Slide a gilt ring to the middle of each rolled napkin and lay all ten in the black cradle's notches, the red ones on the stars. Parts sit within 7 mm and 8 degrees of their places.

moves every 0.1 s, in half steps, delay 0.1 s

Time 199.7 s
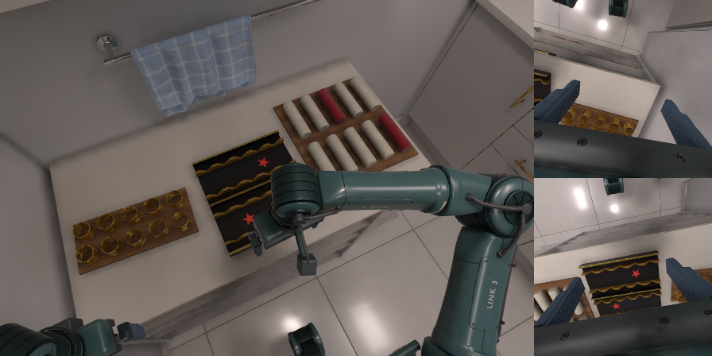C563 R509651293501600500411500454110e583609294 L433652243500600499411500454110e413587172

hold
B501498500
B502494500
B505489499
B507484499
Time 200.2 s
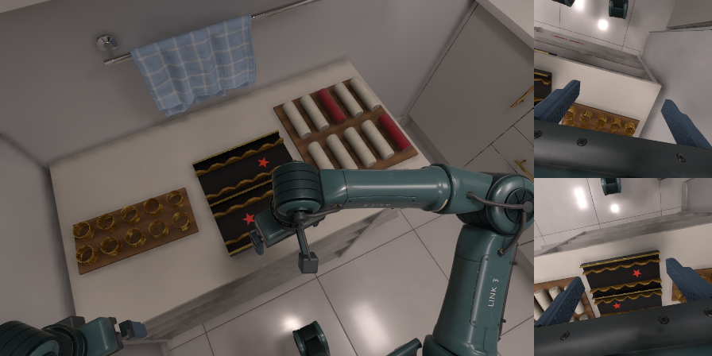C563 R510651294501600500411501454110e584609295 L434653245500600499411500454110e414587173

B510478499
B512474499
B513470499
B514467499
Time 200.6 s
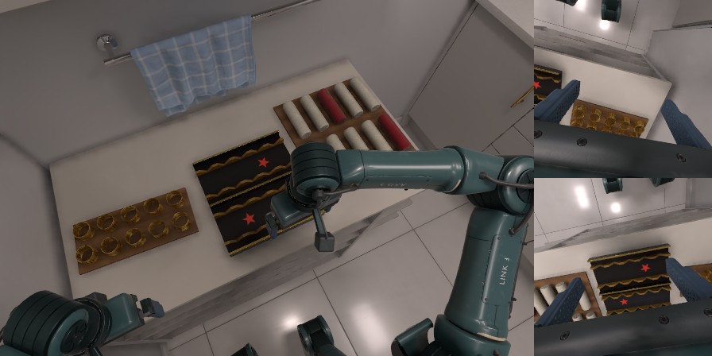C563 R518651302501600500411500454110e590609302 L441652254500600499411500455110e420587181

B515465498
B516464498
B516464498
B516464499
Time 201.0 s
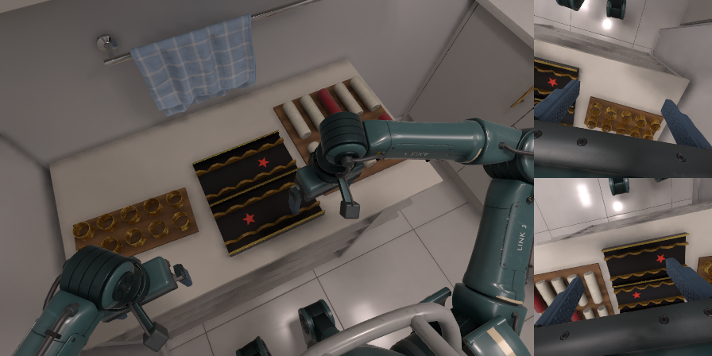C563 R529651315501600500411500455110e601609315 L452652267500600499411500455110e430587194

B515465499
B514468499
B513471498
B511475498
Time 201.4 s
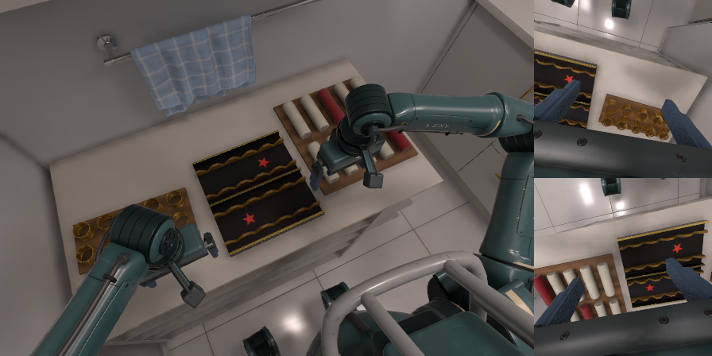C563 R539651328501600500411500455110e612609327 L463652280500600499410500456110e440587207

B509479499
B507485500
B505490500
hold
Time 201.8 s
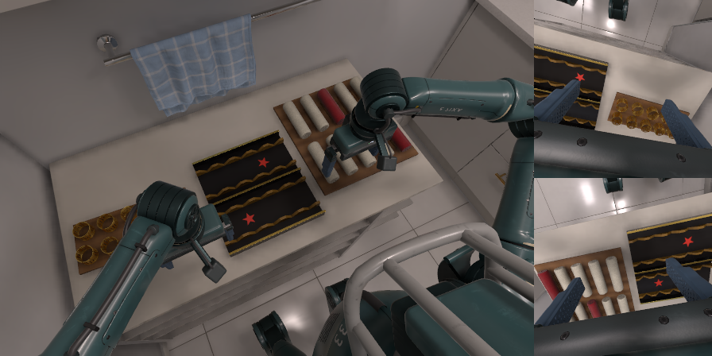C563 R545651335501600500411500455110e619609335 L469652287500600499410500456110e447587215

hold
hold
hold
hold
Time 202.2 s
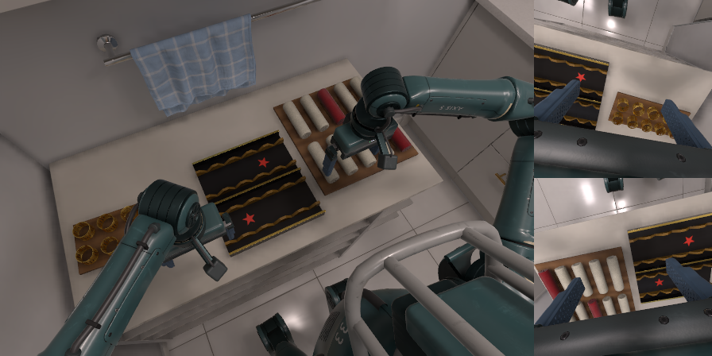C563 R545651335501600500411500455110e619609336 L469652287500600499410500456110e447587216

hold
L498500499
L490498499502502501500
L476496496503504503500
L463492491507506505500e495506471
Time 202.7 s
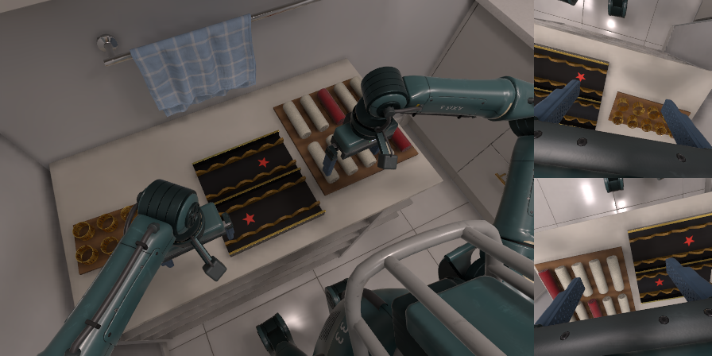C563 R546651335501600500411500455110e619609336 L468652287500600500410500456110e447588216

L451492489509508505500e497508461
L440490483510512508500e493514453
L429492479511516510500e489520447
L423494473511518510500e486528442
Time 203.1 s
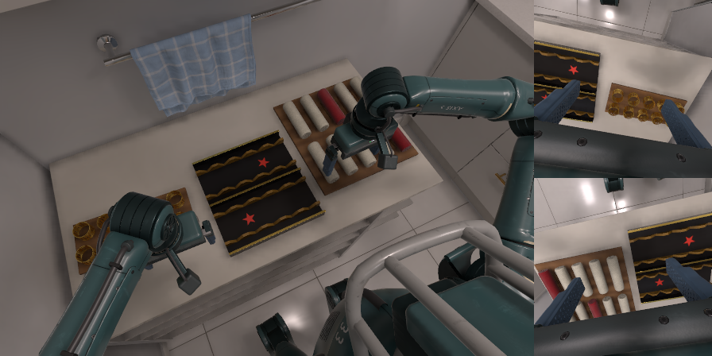C563 R546651335501600500411500455110e619609336 L458651285496600506407499462110e445590208

L418498467511520510500e486536438
L415504464511524512500e485544435
L414512461510528514500e483554439
L418522461508532513500e482562443
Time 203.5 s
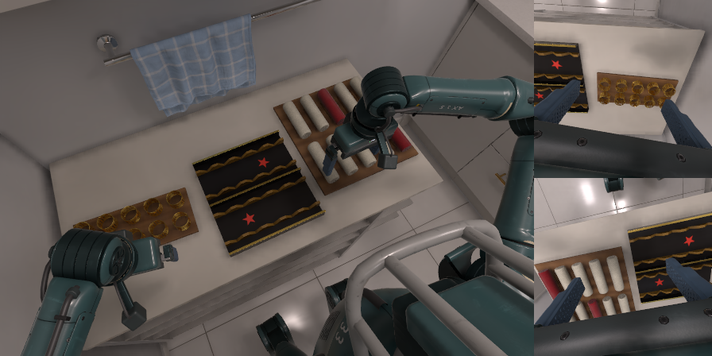C563 R546651335501600500411500455110e619609336 L441650278491598516403495477110e442598194

L423532464505538515500e480570448
L433542472505544517500e479578459
L443552482503548516500e477584469
L453558494502552518500e476584483
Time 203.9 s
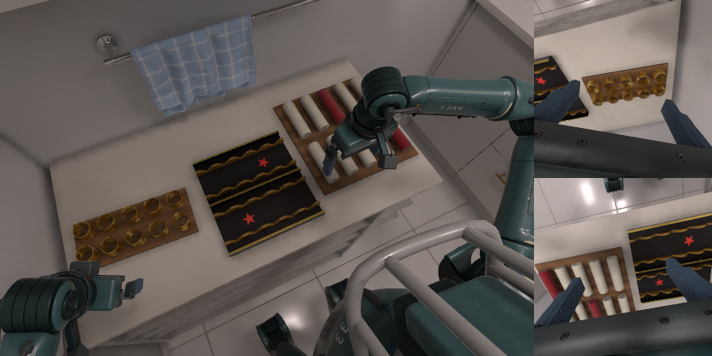C563 R546651335501600500411500455110e619609336 L424657271487596525401486505110e438614183

L466562507499558521500e473588497
L479564522498564523500e472588513
L489566538497568527500e470588525
L500560553496572528500
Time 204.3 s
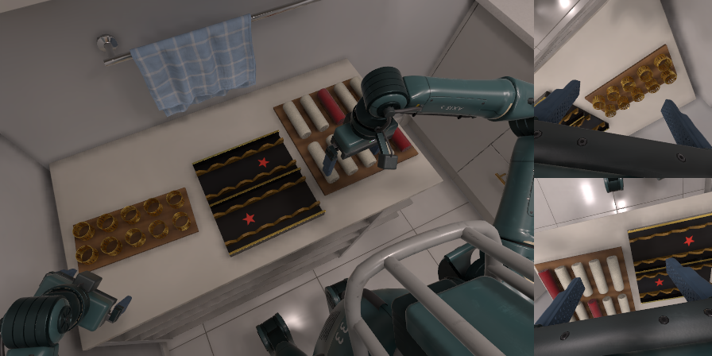C563 R546651335501600500411500455110e619609336 L417670272487594532415473545110e432633182

L513552566493574532500
Re500500500 L520544575492576535500e475560565
L527532580493576538500e478538569
L532516583494578542500e482528570
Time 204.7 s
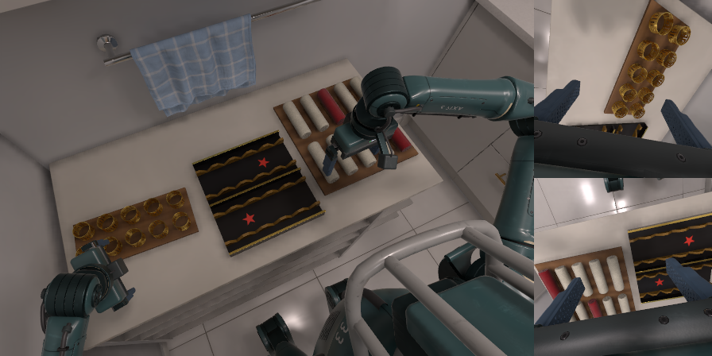C563 R545651335501600500410500455110e619609336 L419681286485592536459461582110e426648193

L538510584493574544500e485522573
L538502579493570544500e490510577
L538494573492564546500e493500574
L538490566491558543500e495490568
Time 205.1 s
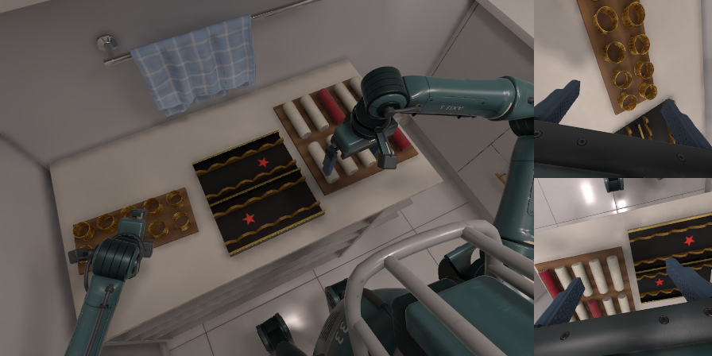C563 R545651335501600500411501455110e619609336 L426684303478588542522462590110e423653209

L536486559492554542500e499488563
L531482551492548540500e500484553
L527484543494540536500e501486540
L522484535496532530500e501486532
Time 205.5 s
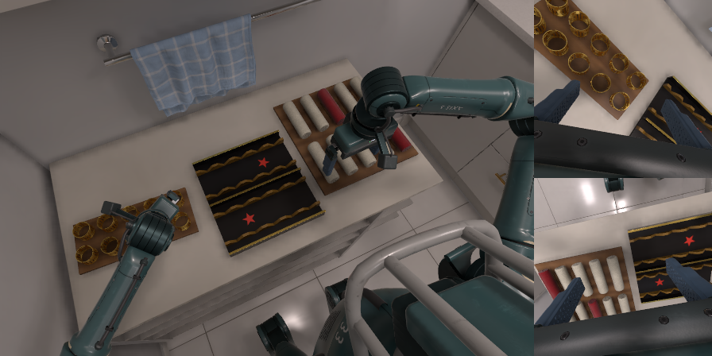C563 R546651335501600500410500455110e619609336 L434681316469582548566483573110e422650222

L519488526496524524500e503486529
L512490519498516516500
L509492512499510510500
hold
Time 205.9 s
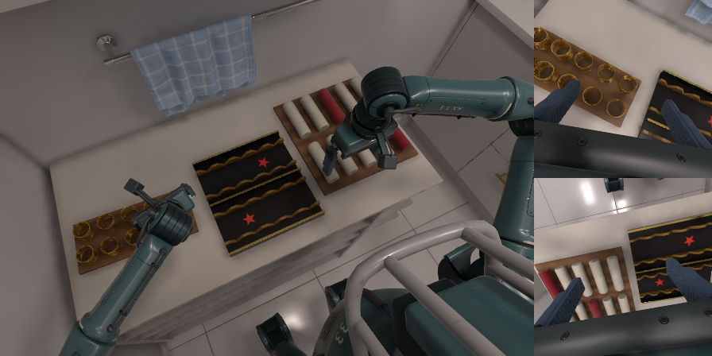C563 R546651335501600500410500455110e619609336 L438678323463577552580498559110e423648229

hold
hold
hold
R500502500500506500460 L500502500500500500460
R501504503498516499460 L500504500500500500460
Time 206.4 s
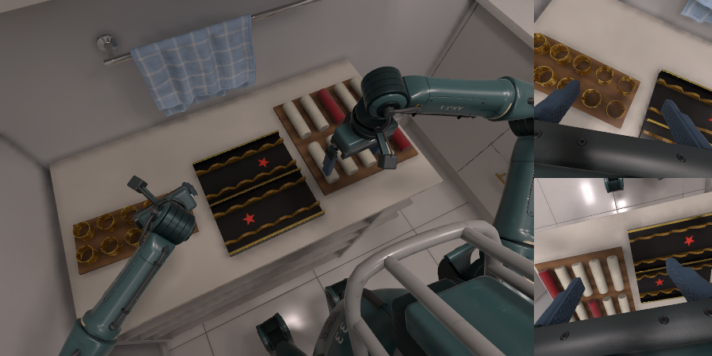C563 R545651335501600500411500455110e619609336 L438678323463577552582500558110e423647229

R502506507496530501460 L500508500500500500460
R503510510494544500460 L500512500500500500460
R504514512494560500466 L500518500500500500466
R504516514492572499500e512496496 L500520500
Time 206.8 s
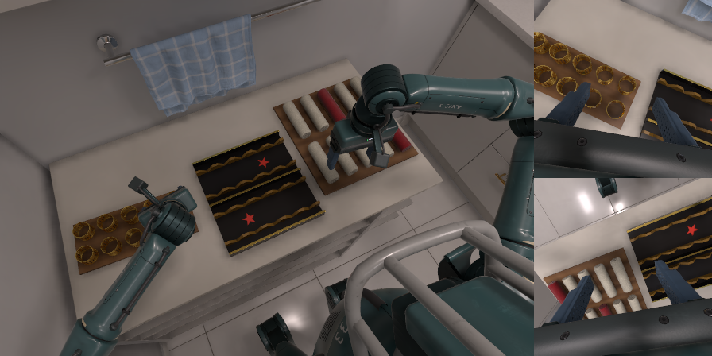C563 R546652336500600497403500475079e620610336 L438679323463577552582500558080e423648229

R503520516491578501500e514498496 L500520500
R503524516490580503500e520504497 L500520500
R503530516489580507500e524512498 L500522500
R500532517488580509500e529514497 L500522500
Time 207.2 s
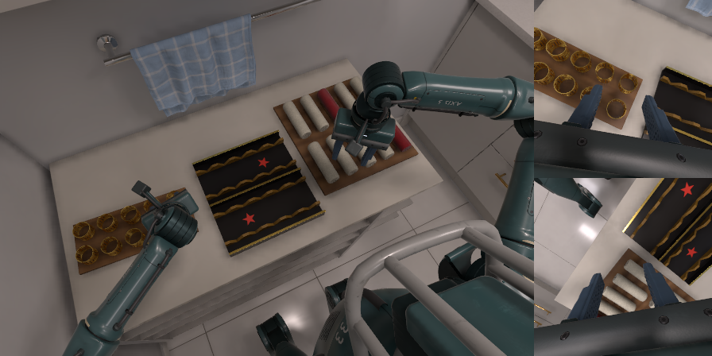C563 R546656340497600491405499531054e623610335 L438684323463577552581500558055e423649229

R500536517488582511500e533516497 L500522500
R500538517490580511500e536518496 L500522500
R500542519492580512500e536518494 L500520500
R499546521493580514500e537520492 L500520500
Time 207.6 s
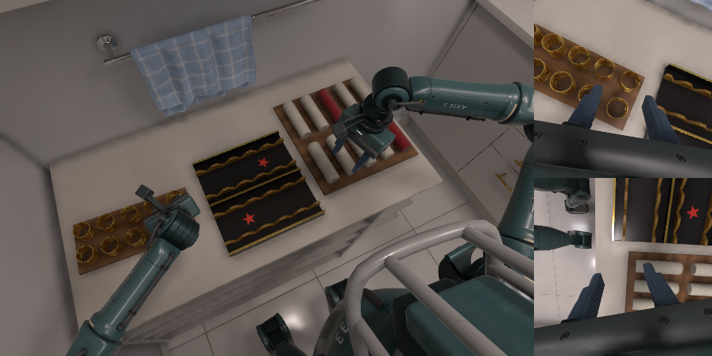C563 R547664343483598489440499580054e630613334 L438688323463577552582500558055e423651229

R501548522494580517500e540520489 L498522499
R501550522498580518500e538518488 L498522499
R500552523500578519500e531516490 L500520500
R502556524502578520500 L502520501
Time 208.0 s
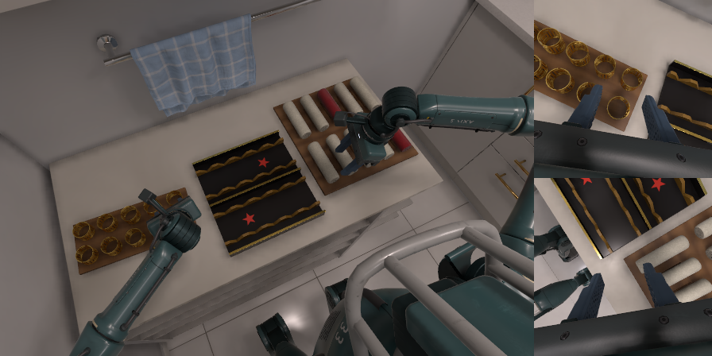C563 R546675348468595500496498600054e637618332 L438693323463577552581500558055e423653228

R504560525504578518500 L500522500
R504562525507580517500e501528509 L500522500
R504562525509578516500 L500520500
R508562524512576515500 L499520502
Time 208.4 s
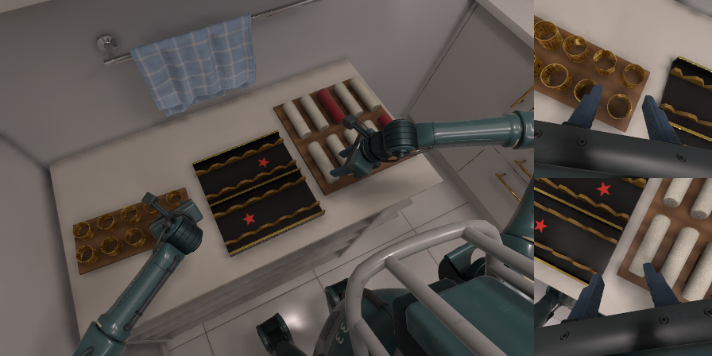C563 R547688354463590525552498585054e640622332 L438698323463577552581500558055e423654228

R507552522512564513500 L500518500
R504542518509552512500 L500514500
R504528514506536508500 L500508500
R504516508505522504500 L500506500
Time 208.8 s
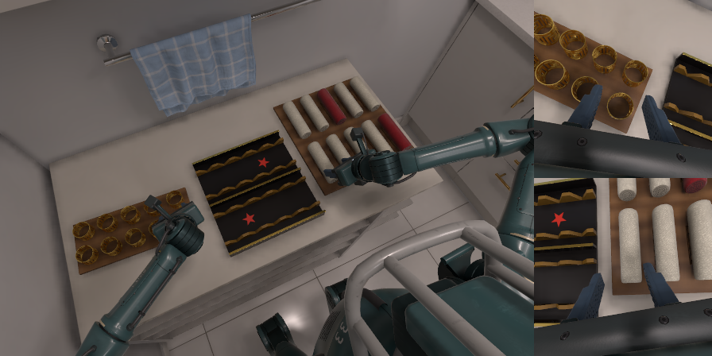C563 R548699359472583548586499551054e634628337 L438701323463577552582500558055e423656228

R503506503504510501500
hold
R500500500
hold
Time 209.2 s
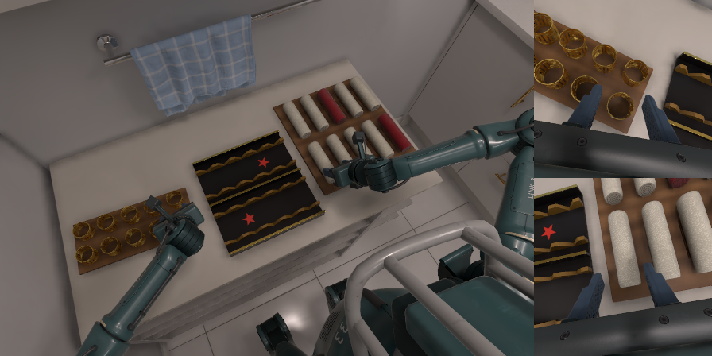C563 R549701360476582552591500542054e632629339 L438702323463577552581500558055e423656228

R500502500 L500502500
R501508503e496496501 L500508500
R501516503 L501516503
R501528504498502499500 L501530504
R502538505e497530508 L502542507
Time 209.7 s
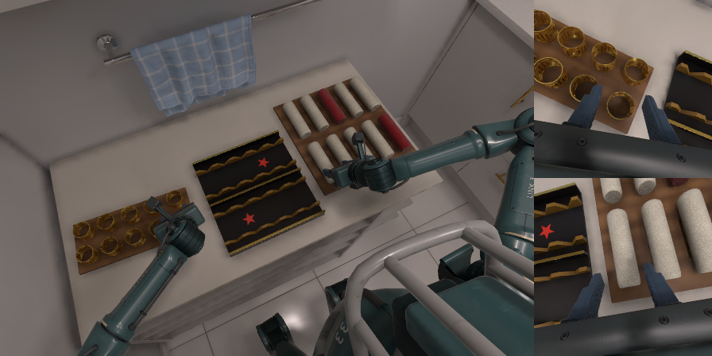C563 R549703360476582552591500542054e631629339 L438704323463577552581500558055e424657228

R503542503e500544506 L502546505
R502540501e498536506 L503544503
R503538499e496522505 L502542501
R501534496 L500536500
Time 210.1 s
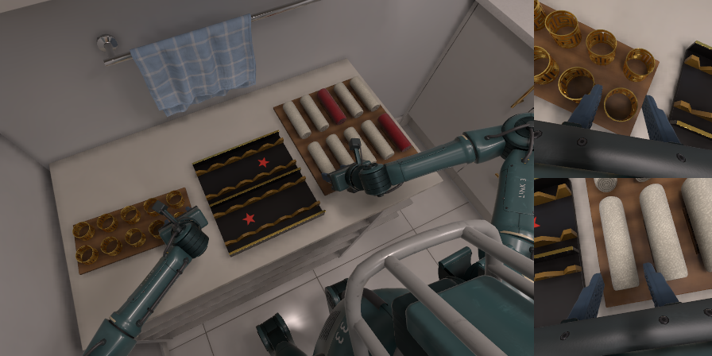C563 R549712361476582552591500541054e631636340 L439713324463577552581500558055e425660230

R501524496 L500526500
R501516498 L500516500
R501508498 L500508500
hold
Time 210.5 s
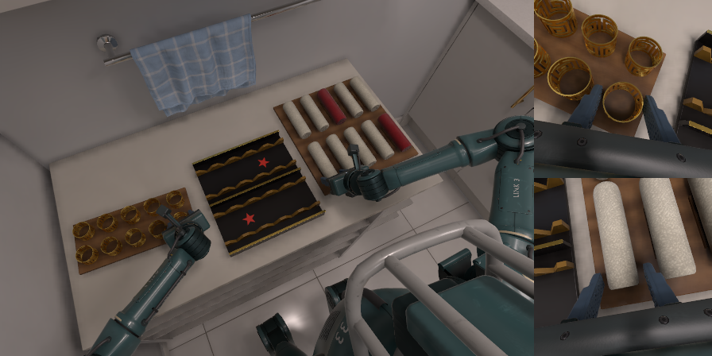C563 R550717360476582552591500541054e630639341 L439719325463577552581500558055e425663230

hold
R500498500500500500473 L500500500500500500479
hold
R500500500
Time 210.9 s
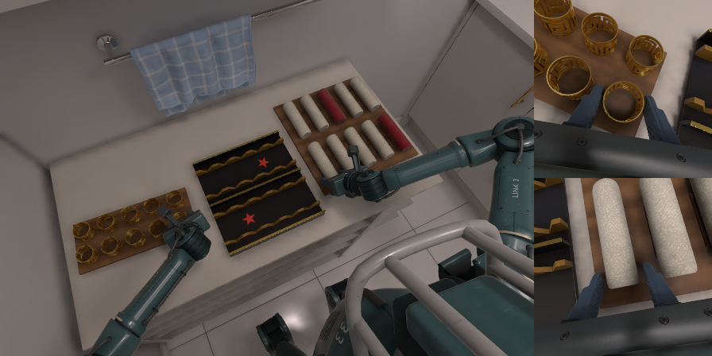C563 R550718360476582552591500541049e630639341 L439719325463577552581500558050e425663230

hold
hold
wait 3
R500496500 L500492500
R500490500 L500480500
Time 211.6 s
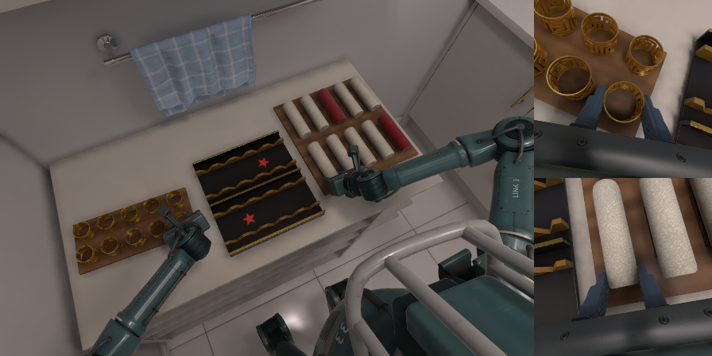C563 R550717360476582552591500541038e630639341 L439719325463577552581500558045e425663230

R499478502 L504458501499500496500
R498468499 L507438505498500489500
R496456499502496501500 L511430510495500479500
R494448498502494501500 L516436514493500472500
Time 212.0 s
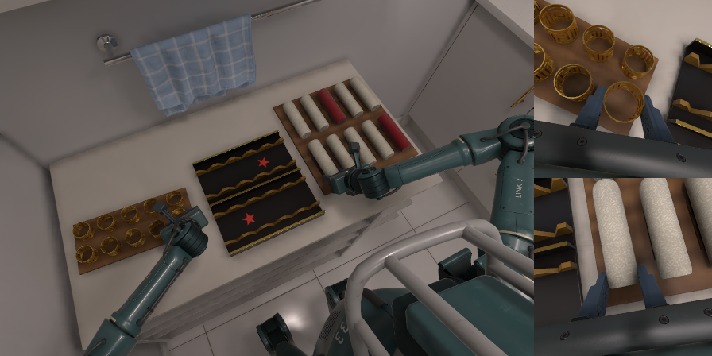C563 R550713360476582552591500541038e631637341 L439711325466578552581497558045e424660230

R492444497500492500500e510466491 L521456518492500468500
R489444496500490500500 L526476524493500466500
R483452494500488500500 L529490527494500464500
R478464490500484500500 L528494529492500463500
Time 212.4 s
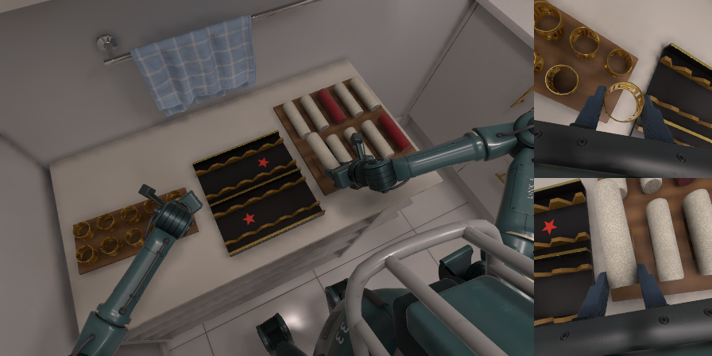C563 R548702359473582551588500547038e633631339 L444701329485587547579482559045e424655233

R472478488500478500500 L528496529492500463500
R469488485500476500500 L529494527494500464500
R467492484502474501500 L529496527494500464500
R466492484502474501500 L529494527492500463500
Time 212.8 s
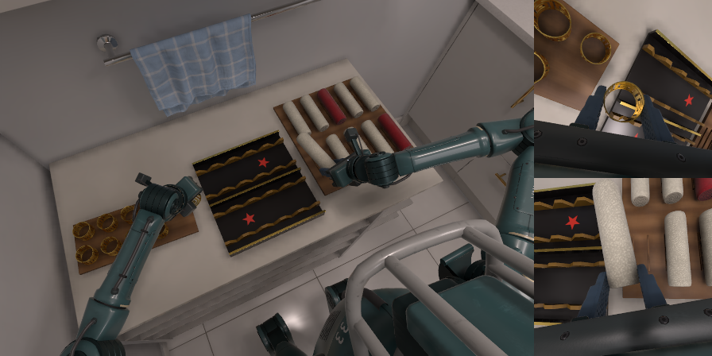C563 R542696357466582546580500559038e633629338 L450700335509590542571465560045e426657239

R466494484500474500500e486490504 L529494527492500463500
R466494482499474502500e484488503 L529494527492500463500e513506534
R468494482499474502500 L529492527492500463500
R468494482500474500500 L529490527494500464500
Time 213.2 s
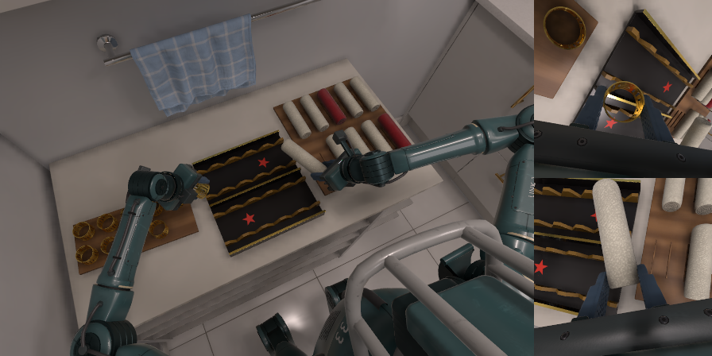C563 R535695353458582539567500574038e630627339 L456698341534587536559450563045e429659247

R467492484500474500500 L529492527494500464500
R468492482500474500500 L527492526492500463500
R468492482502476501500 L526490528492500463500
R466494482501476503500 L528490529491500465500
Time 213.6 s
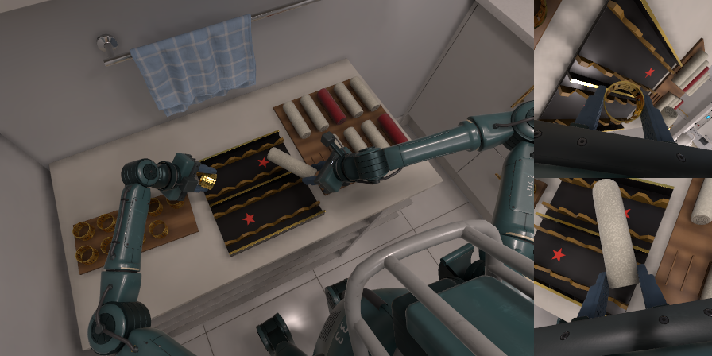C563 R528693349451582529551500586038e626626340 L462696347557576532544439566045e434662255

R468494482499474502500 L529490525493500466500
R468492482500474500500 L532490522493500466500
R470492483500476500500 L539490516492500468500
R475494487500480500500e480490502 L544492507494500470500
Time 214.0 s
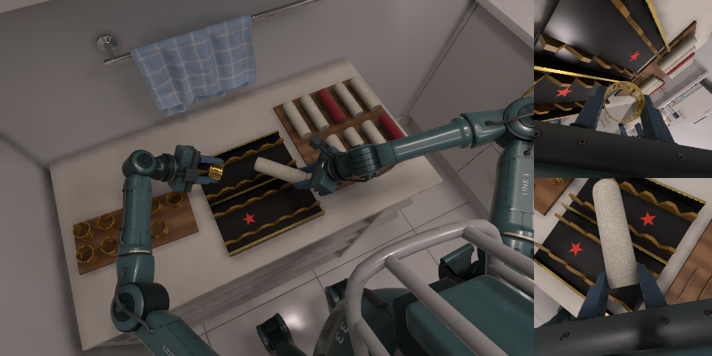C563 R521692345446582520534500594038e622625341 L468694353575560527528434570045e440665264

R482496490500484500500 L539494499497500480500
R489496494500490500500 L527496495498500489500
R495498496 L514498496498500495500
L504500499499500497500
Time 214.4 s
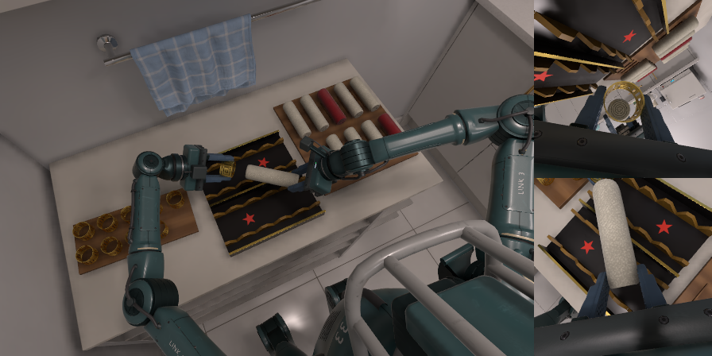C563 R517691343444582513522500597038e619623341 L476692353584549525517433572045e443668265

hold
R500500500 L500500500
hold
L500498500
L501496498
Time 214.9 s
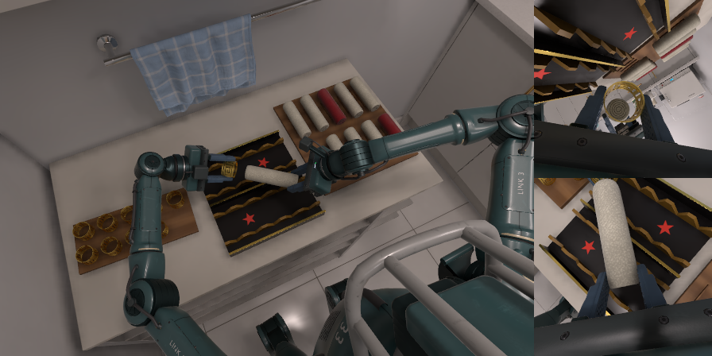C563 R516691343444582512522500598038e619624342 L477692353584548525516433573045e443669265

L506494496
L513494494
L522496493e491500488
L531498492e491502488
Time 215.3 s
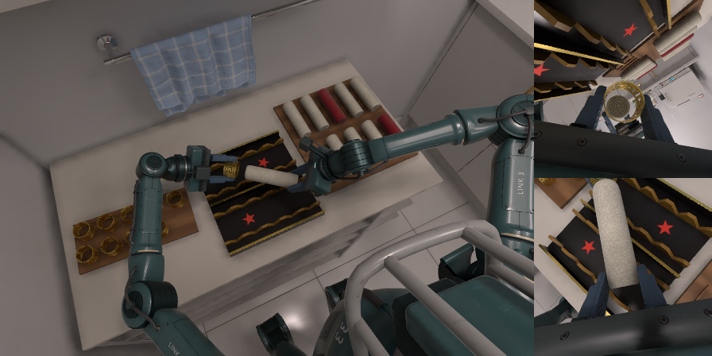C563 R516691343444582512522500598038e619624342 L479691352584548525516433573045e442669264

L537498492e494506487
L539500492
L542500489
L549500488
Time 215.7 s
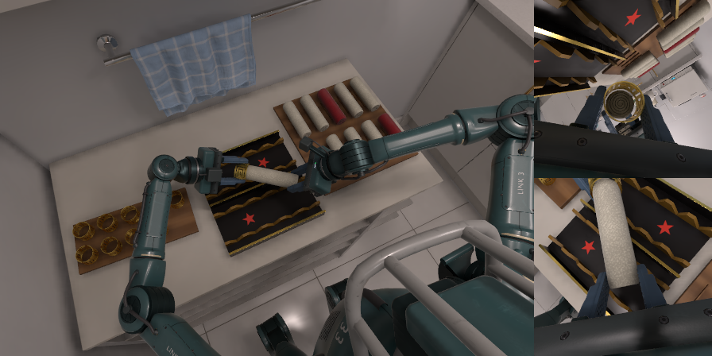C563 R516691343444582512522500598038e619624342 L487691350584548525516433573045e441670262

L553500489
L555500490
L555500488
L551498488e499502496
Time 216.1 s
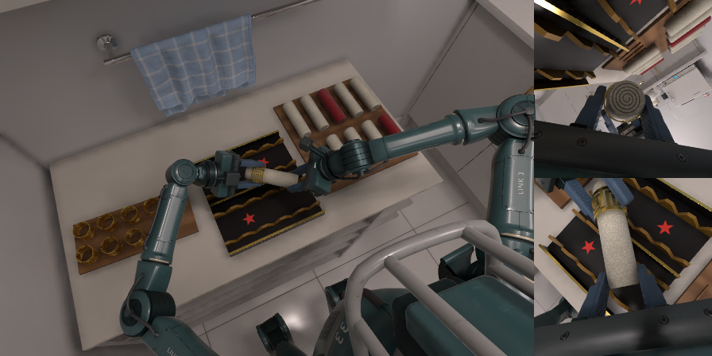C563 R516691343444582512522500597038e619624342 L498691348584548525516433573045e441673260

L537498492
L523498495
hold
L504500499500500500517
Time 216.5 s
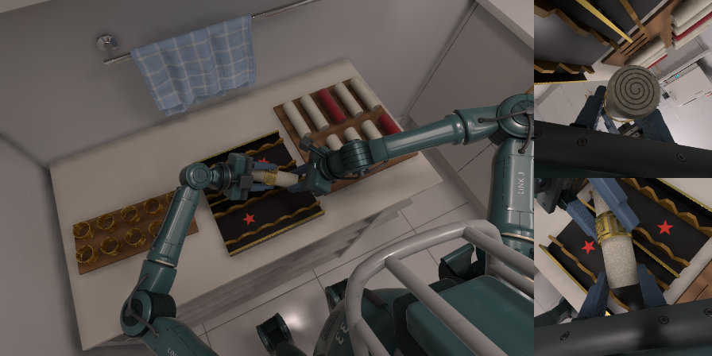C563 R516691343444582512522500597038e619623342 L505691346584548525516433573045e441673260

hold
hold
hold
hold
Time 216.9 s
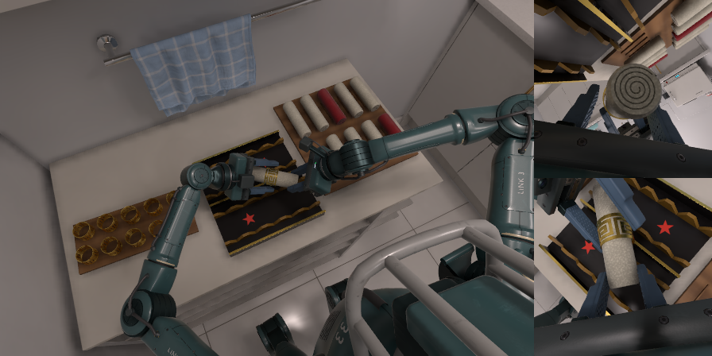C563 R516691343444582512522500597038e619623342 L506691346584548525516433573062e441673260

hold
L489494496502500501500
L475488493502500505500
R501500498502502501500 L456480487501500509500
R505502498500508500500 L439476481502500513493
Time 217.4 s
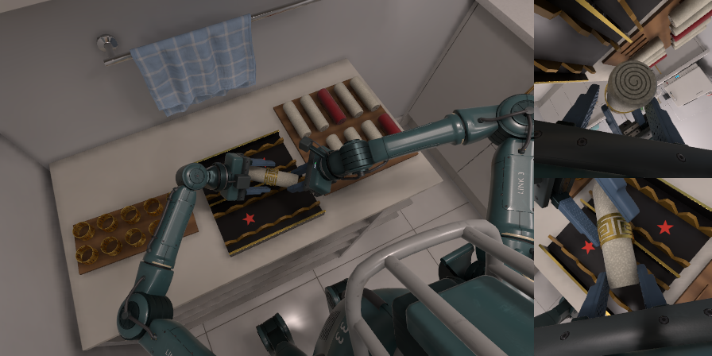C563 R516691343444582513522500597038e619623342 L502689345583550525518433572062e440672259

R508506494499516502500 L432484476505500521500
R512508491499522502500 L432496476507500528500e469466468
R517512489500528500500 L437508475507500534500e471464468
R519514488501532498500 L438514476508500537500
